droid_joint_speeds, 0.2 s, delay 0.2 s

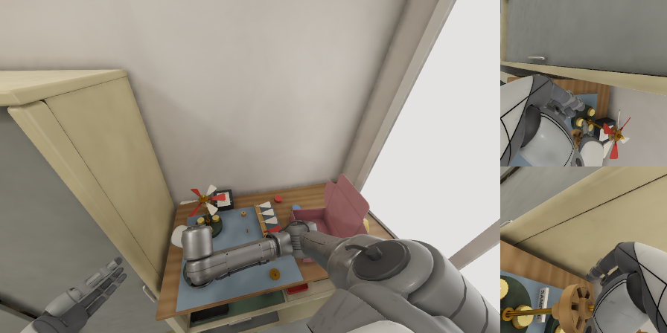R joints 33 28 -63 120 0 -87 29, 559 -64 1024, 30 -34 -89, 77 63 2, 69, tips 9 -6 134, 17 110 135, 7 48 78, -11 44 68. L joints 4 30 0 144 -135 79 -37, 466 115 1212, 54 -84 -1, -45 -30 84, 104, tips 9 10 133, 25 -112 135, 6 -113 135, -11 -113 131. Torso joints 909. Base. Camera 129 -48 1626, 69 -45 -56, -55 -84 0

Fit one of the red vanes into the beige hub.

[0.04, 0.00, 0.03, 0.07, 0.05, -0.09, -0.02, 0.30, 0.001, 0.010, 0.003, -0.003, -0.019, 0.002, 0.000, 0.000, 0.000, 0.000, 0.000, 0.000, 0.00, 0.00, 0.00, 0.00, 0.00, 0.00, 0.00, 0.00, 0.000, 0.000, 0.000, 0.000, 0.000, 0.000, 0.000, 0.000, 0.000, 0.000, 0.000, 0.000, 0.001, 0.000, 0.000, 0.00]
